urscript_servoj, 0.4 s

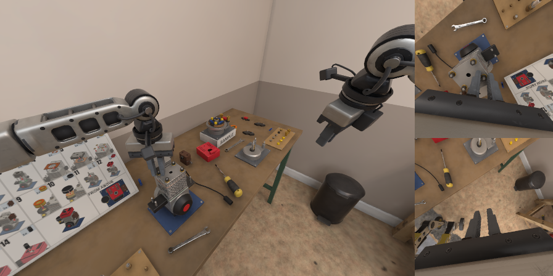R joints 131 76 -113 116 -89 92 18, 409 -362 317, 28 -11 -95, 32 -93 20, 15. L joints 87 24 -85 85 -93 94 56, 483 79 197, -1 0 -100, 9 100 -1, 15. Torso joints 447. Base. Camera 128 -14 540, 82 -13 -55, -16 -99 0
servoj([2.2944, 1.3223, -1.9756, 2.0307, -1.5521, 1.6117, 0.3145]) # right
rq_move(220) # right
servoj([1.5201, 0.4124, -1.4826, 1.4920, -1.6155, 1.6328, 0.9815]) # left
rq_move(220) # left
set_torso([0.447])
set_base([0.000, 0.000, 0.0000])

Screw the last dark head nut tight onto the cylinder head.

servoj([2.2907, 1.3248, -1.9783, 2.0337, -1.5564, 1.6068, 0.3155]) # right
servoj([1.5163, 0.3958, -1.4835, 1.4736, -1.6164, 1.6314, 1.7153]) # left
set_torso([0.450])
set_base([0.000, 0.000, 0.0004])
